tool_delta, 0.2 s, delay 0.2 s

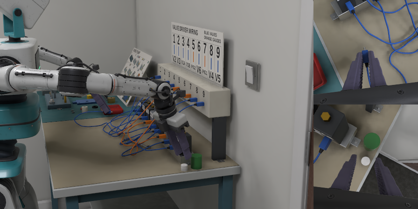R 82 562 1538, 31 93 22, 59 0 -81, 42. L -249 565 2164, 55 83 -7, -12 0 -99, 13. Base. Camera 626, 0 24 97, 100 2 0

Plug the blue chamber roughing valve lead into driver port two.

R500500500 L564501429507498490487
